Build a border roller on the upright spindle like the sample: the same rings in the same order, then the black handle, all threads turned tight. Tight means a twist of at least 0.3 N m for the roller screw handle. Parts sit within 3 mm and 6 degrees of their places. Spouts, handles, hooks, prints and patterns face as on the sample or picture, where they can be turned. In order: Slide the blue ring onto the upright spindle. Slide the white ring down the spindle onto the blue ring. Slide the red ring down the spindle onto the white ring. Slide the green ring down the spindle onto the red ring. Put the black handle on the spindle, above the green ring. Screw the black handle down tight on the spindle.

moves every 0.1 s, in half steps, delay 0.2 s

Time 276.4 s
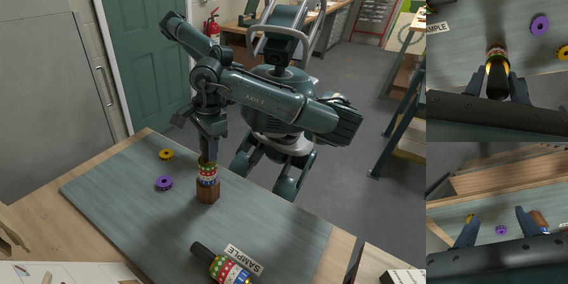C539 R499612423485597479581500442066e463552495 L499604371501600500442500582042e570572361

L502498499500388500500e507480508
L499500498500390500500
L498500501499388498500e505478513
L500500500499388498500
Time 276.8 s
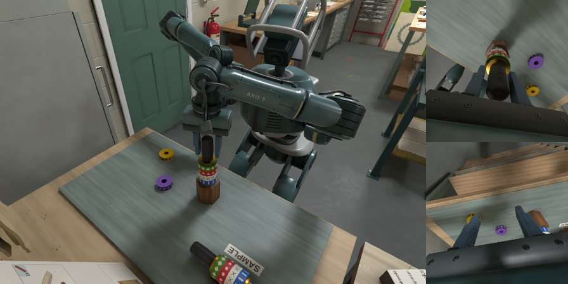C539 R499612423485597479581500441066e463551495 L499604371501600500401501513042e571568362

L500498500500388500500e505480513
L500500500500388500500
L500500500499388498500e505478516
L500500500499390498500
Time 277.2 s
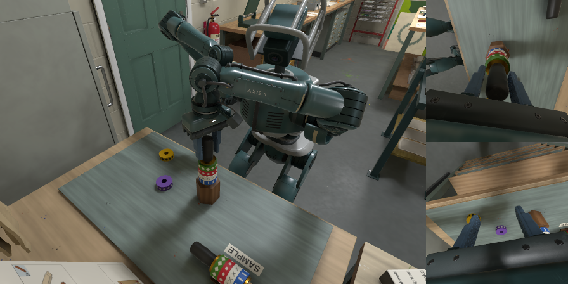C539 R499612423485597479581500441066e463551495 L499604371501600500423501436042e572564365

L500500500500390500500e505478518
L500500500500388500500
L500500500499388498500
L498500501500390500500e503476521
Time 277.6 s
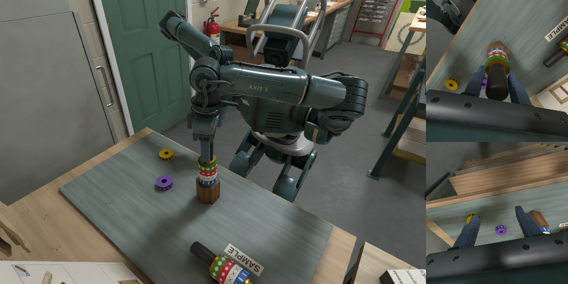C539 R499612423485597479581500441066e463552495 L499604371501600500496500400042e573559368

L500500500498388501500
L501498502498388501500e502488511
L500500500500388500500
L499500498500390500500e498500501
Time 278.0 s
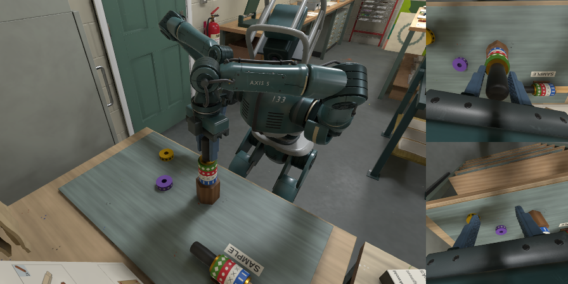C539 R499612423485597479581500441066e463551495 L499604371501600500571499430042e573555373

L500500500500390500500e499502498
L500500500500388500500
L500500500500396500480e499502498
L500500500500438500500
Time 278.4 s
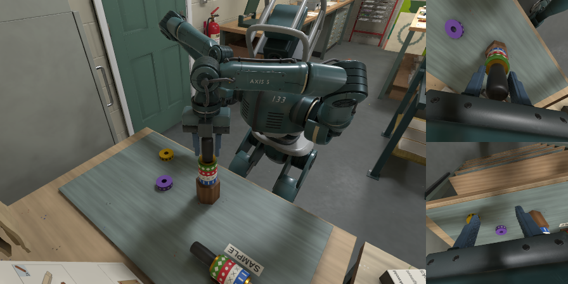C539 R499612423485597479581500441066e463552495 L499604371501600500600499504042e573554373

L502502499500488500500
L502500499500542500500
L502500499500584500500
L502500499500606500500
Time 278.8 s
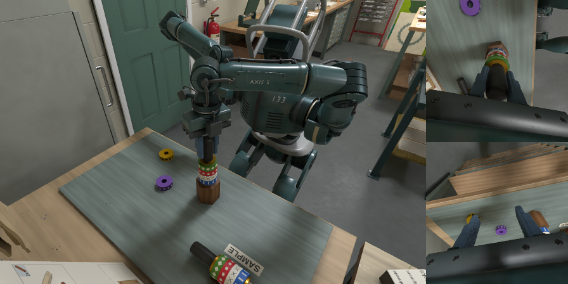C539 R499612423485597479581500441066e463552495 L499604371501600500587499549031e573555373

L500500500500610500500e496520481
L500500500502610499500
L500500500502610499500e495520484
L500500500502612499500
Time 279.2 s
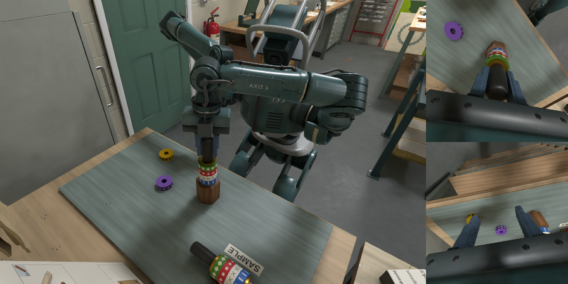C539 R499612423485597479581500441066e463552495 L499604371501600500598499480031e573559368

L500500500503612501500e496520486
L500500500503612501500
L500500500503612501500
L500500500503612501500e494518490
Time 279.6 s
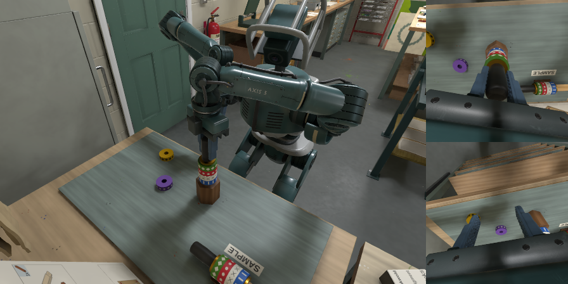C539 R499612423485597479581500441066e463551495 L499604371501600500552499415031e572564365

L500502500503612501500
L498502501502612499500
L498502501502612499500e493516492
L501502502503612501500
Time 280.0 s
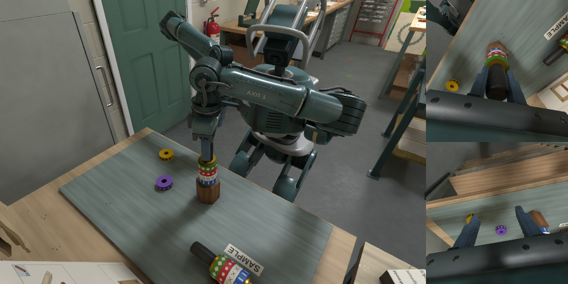C539 R499612423485597479581500441066e463552495 L499604370501600499472500404031e571568363

L501502502502612499500e497512495
L501502502502612499500e498500501
L501502502502612499500
L501502502502612499500e498500501
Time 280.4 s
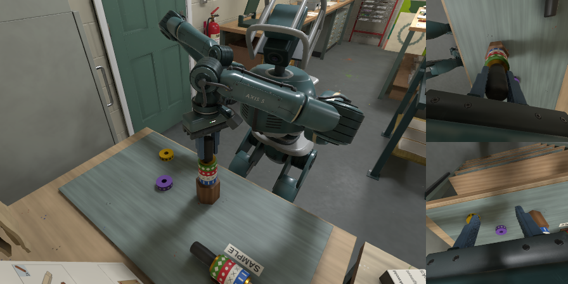C539 R499612423485597479581500441066e463551495 L499604370501600499410500456031e570571361

L501502502502612499500e499496503
L501502502502612499500
L501502502502612499500e500498500
L501502502502612499500
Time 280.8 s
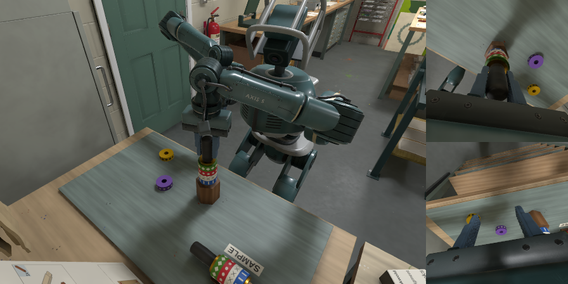C539 R499612423485597479581500441066e463552495 L499604370501600500407501537031e570571361

L503502501500604500500e499504498
L503502501500566500500
L503502501500524500500
hold
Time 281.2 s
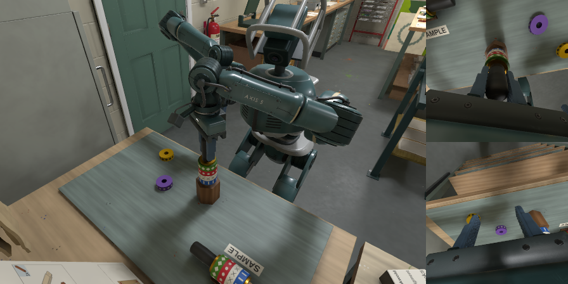C539 R499612423485597479581500441066e463551495 L499604371501600500463500593031e569572361

hold
L503502501500496500511
L503500501500486500500
L502500499500452500500
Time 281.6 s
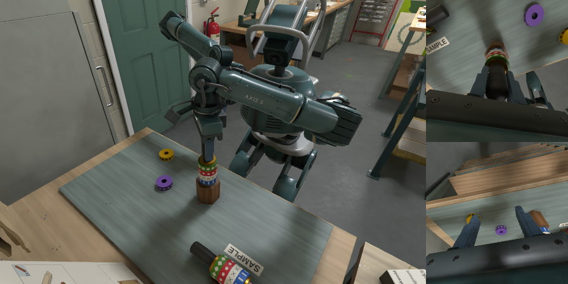C539 R499612423485597479581500441066e463552495 L499604371501600500473500596031e569572361

L500500500500416500500e503486505
L498500501500396500500
L500500500499390498500e506480510
L500500500499388498500
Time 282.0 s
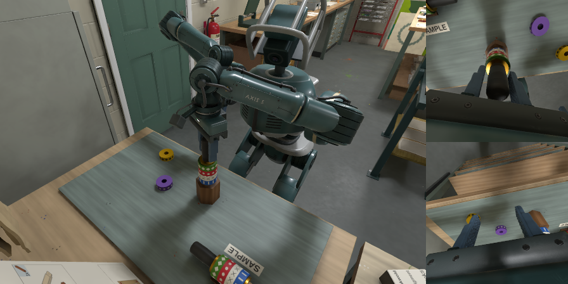C539 R499612423485597479581500441066e463552495 L499604371501600500442501582042e570571361

L500498500500388500500e506480510
L500500500500388500500
L500500500500388500500e505478513
L500500500500388500500
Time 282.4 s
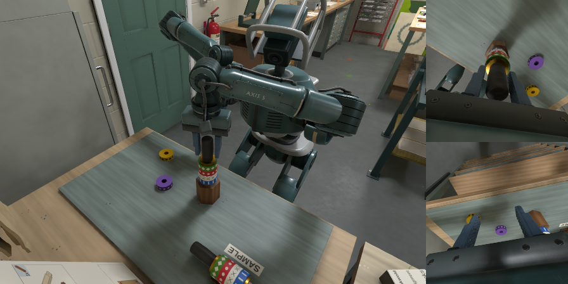C539 R499612423485597479581500441066e463551495 L499604371501600500401501513042e571567363

L500498500500388500500
L500500500499388498500e502480515
L498500501499388498500
L499500503500390500500e504476519
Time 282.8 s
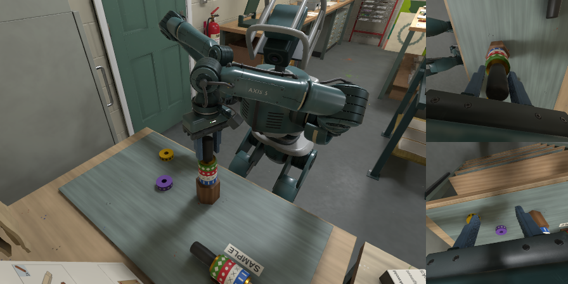C539 R499612423485597479581500441066e463552495 L499604371501600500423501436042e572563365

L500500500500388500500
L500500500500388500500e503478521
L500500500500390500500
L500498500500388500500
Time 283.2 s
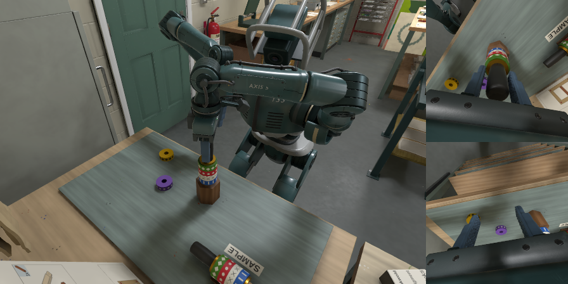C539 R499612423485597479581500441066e463551495 L499604371501600500496500400042e573558369

L500500500499388498500
L500500500499390498500e499496503
L500500500500390500500
L501500497500388500500e501502497
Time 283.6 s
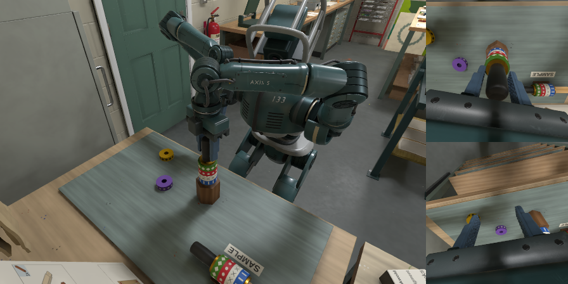C539 R499612423485597479581500442066e463552495 L499604371502600500571499430042e573554373

L500500500500388500500
L500500500500388500500e500500500
L500500500498396501477e500500500
L500500500500438500500
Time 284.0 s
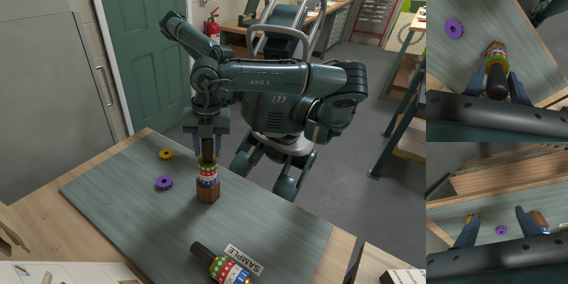C539 R499612423485597479581500441066e463552495 L499604371501600501600499505042e573554373

L500500500500488500500
L500500500500540500500
L500500500500578500500
L500500500500596500500
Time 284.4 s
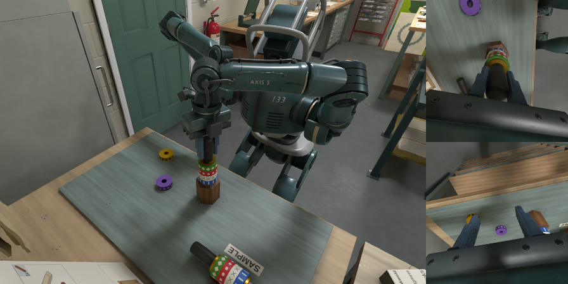C539 R499612423485597479581500442066e463552495 L499604371501600500587499549031e573554373

L500500500500602500500e497518483
L500500500500602500500
L500500500500604500500
L500500500502604499500e496518486
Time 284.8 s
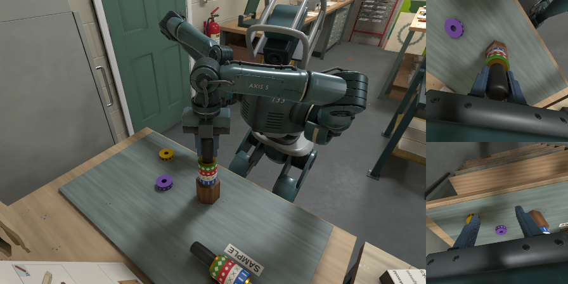C539 R499612423485597479581500441066e463552495 L499604371501600500599499486030e573558369

L500500500502604499500
L500500500500602500500
L500500500503602501500e496518489
L500500500503604501500
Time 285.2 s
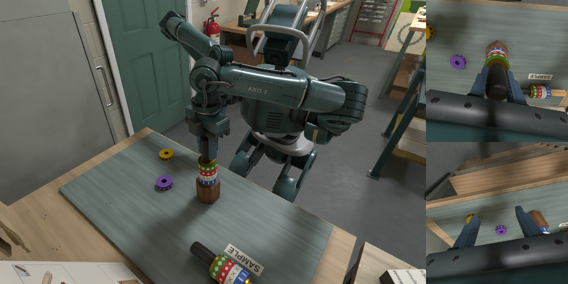C539 R499612423485597479581500441066e463551495 L499604371501600500561499421030e572563366

L500500500503604501500
L501500502503604501500e497516490
L501500502502604499500
L501500502502604499500
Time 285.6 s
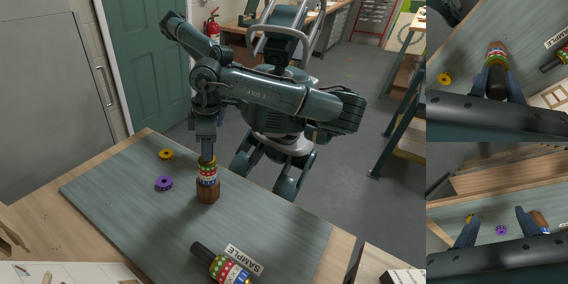C539 R499612423485597479581500441066e463552495 L499604371501600499489499401030e571567363

L501500502502604499500e495516491
L501500502502604499500
L501500502502604499500e499504498
L501500502502602499500e501498502
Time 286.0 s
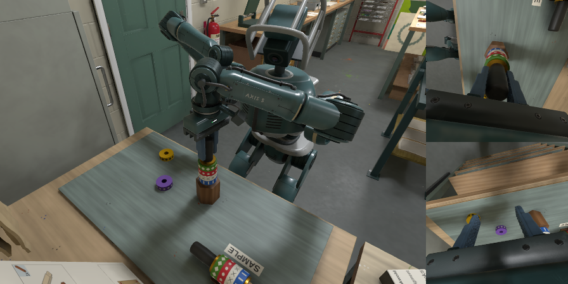C539 R499612423485597479581500441066e463551495 L499604371501600499423500436030e570570361

L501500502502604499500
L501500502502604499500e498500501
L501500502502602499500e502494503
L501500502502588499500
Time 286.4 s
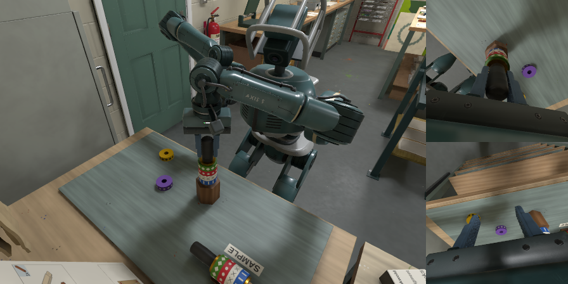C539 R499612423485597479581500441066e463552495 L499604371500600499400501507030e570571361

L503500501502572499500
L503500501502558499500e496504498
L501500502500544500500
L500500500500526500500e502494503
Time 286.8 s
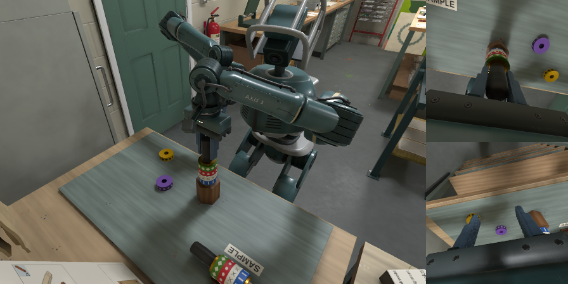C539 R499612423485597479581500441066e463552495 L499604371501600500425501566030e569572361

hold
L500500500500506500500
hold
L500500500500504500529
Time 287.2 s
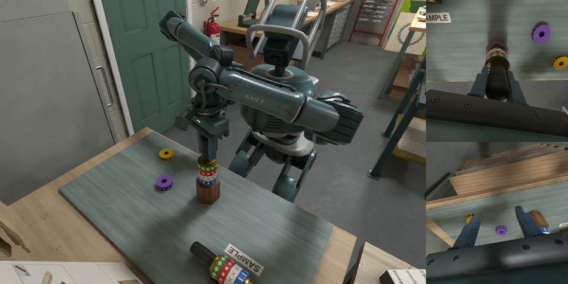C539 R499612423485597479581500441066e463552495 L499604371501600500438501578030e570571361

hold
hold
hold
L502496499500500500500
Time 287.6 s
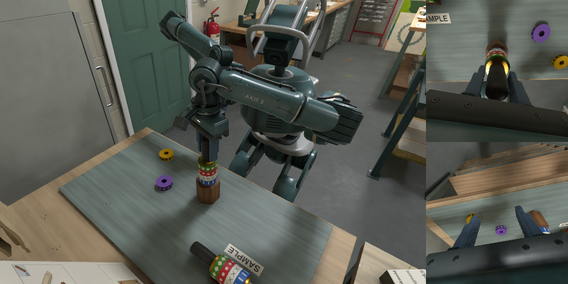C539 R499612423485597479581500441066e463552495 L499604371501600500439501579046e570571361

L502486499
L500472500e499478514
L498448501e497462527
L501424502e493456536
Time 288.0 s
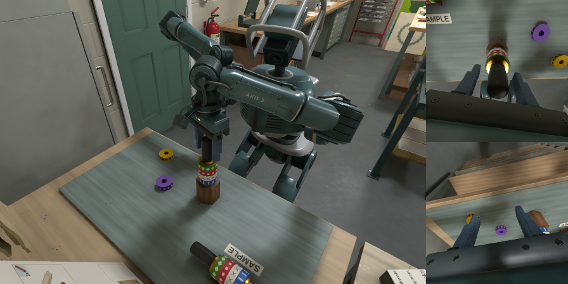C539 R499612423485597479581500441066e463552495 L499602371501600500439500579059e570571361

L509416499e496452541
L520420498e506454538
L546440492e538458518
L571464487e567470492
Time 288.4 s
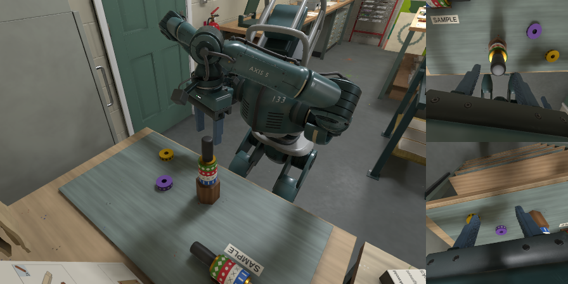C539 R499612423485597479581500441066e463552495 L500587370501600500439500579059e569562368

L583480484e578486476
L580486486e575496473
L560490488e557498483
L537494492e536494495
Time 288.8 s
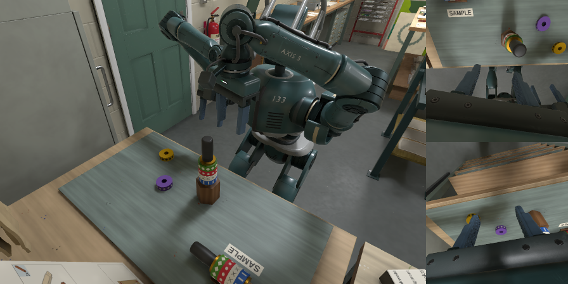C539 R499612423485597479581500442066e463552495 L515579368501600500439500579059e581555368

L517498497e519496501
L504500500
hold
L500500500
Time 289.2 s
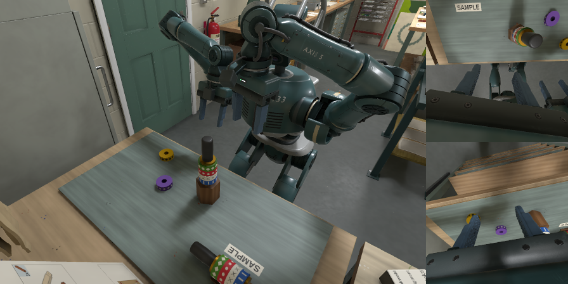C539 R499612423485597479581500441066e463551495 L522578367501600500439500579059e590555366

hold
hold
hold
hold
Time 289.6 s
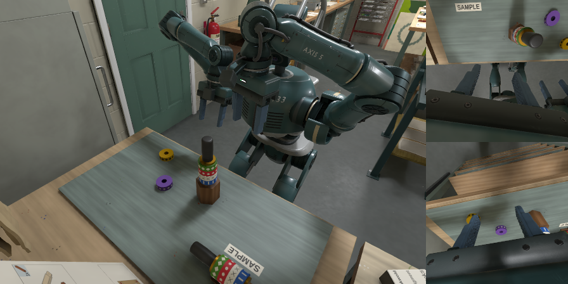C539 R499612423485597479581500441066e463551495 L522578367501600500439500579059e590555366

hold
hold
hold
hold
